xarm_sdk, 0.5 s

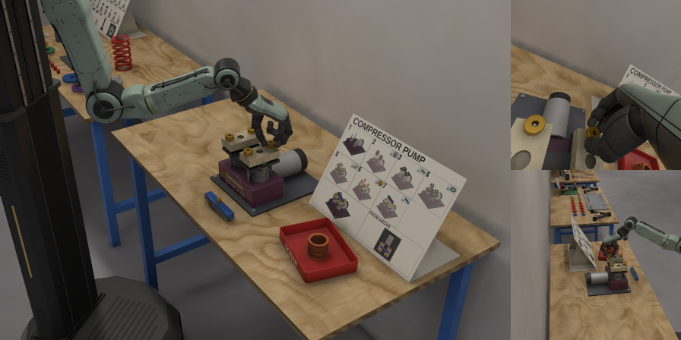R 565 211 190, 0 0 -100, 89 46 0, 18, tips 21 38 148, 31 74 149, 8 76 150, -13 51 67. Base. Camera 1028 -1316 1103, -27 80 -54, 95 31 -1
arm.set_servo_cartesian([564.7, 211.3, 189.6, -180.0, -0.2, 117.4])
arm.set_gripper_position(132)
arm.move_thumb(20.5, 37.8, 148.3)
arm.move_index(31.1, 74.0, 149.4)
arm.move_middle(7.8, 75.6, 149.8)
arm.move_ring(-13.4, 51.1, 67.2)
base.move(0.0, 0.0, 0.0)

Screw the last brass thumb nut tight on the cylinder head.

arm.set_servo_cartesian([565.4, 209.8, 190.5, -180.1, 0.2, 82.0])
arm.set_gripper_position(21)
arm.move_thumb(21.3, 54.9, 143.5)
arm.move_index(29.4, 66.2, 147.2)
arm.move_middle(7.5, 66.5, 145.9)
arm.move_ring(-13.4, 51.2, 67.1)
base.move(0.2, -0.1, 0.0)
